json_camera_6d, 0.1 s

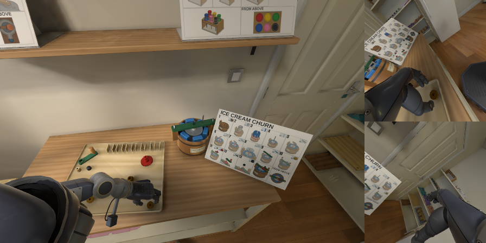R 475 146 307, 39 54 74, 53 -79 31, 96, tips 15 -12 123, 21 106 124, 4 106 125, -13 107 122, -28 104 102. L -146 344 622, 0 72 69, -97 17 -18, 44, tips 15 -17 124, 23 -76 125, 6 -76 125, -10 -40 66, -21 -39 60. Base. Camera 1598, 0 -72 -69
{"right": {"position": [0.475, 0.146, 0.307], "rotation": [-0.757, -0.272, 0.594, 0.526, -0.794, 0.306], "gripper": 0.096, "thumb": [0.015, -0.012, 0.123], "index": [0.021, 0.106, 0.124], "middle": [0.004, 0.106, 0.125], "ring": [-0.013, 0.107, 0.122], "little": [-0.028, 0.104, 0.102]}, "left": {"position": [-0.146, 0.344, 0.622], "rotation": [0.248, 0.670, -0.700, -0.969, 0.175, -0.176], "gripper": 0.044, "thumb": [0.015, -0.017, 0.124], "index": [0.023, -0.076, 0.125], "middle": [0.006, -0.076, 0.125], "ring": [-0.010, -0.040, 0.066], "little": [-0.021, -0.039, 0.060]}, "base": [0.000, 0.000, 0.000]}

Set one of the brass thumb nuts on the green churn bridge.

{"right": {"position": [0.475, 0.146, 0.307], "rotation": [-0.757, -0.271, 0.595, 0.526, -0.793, 0.307], "gripper": 0.096, "thumb": [0.015, -0.012, 0.123], "index": [0.021, 0.106, 0.124], "middle": [0.004, 0.106, 0.125], "ring": [-0.013, 0.107, 0.122], "little": [-0.028, 0.104, 0.102]}, "left": {"position": [-0.146, 0.349, 0.626], "rotation": [0.247, 0.668, -0.702, -0.969, 0.173, -0.176], "gripper": 0.044, "thumb": [0.015, -0.017, 0.124], "index": [0.023, -0.076, 0.125], "middle": [0.006, -0.076, 0.125], "ring": [-0.010, -0.040, 0.066], "little": [-0.021, -0.039, 0.060]}, "base": [0.000, 0.000, 0.000]}
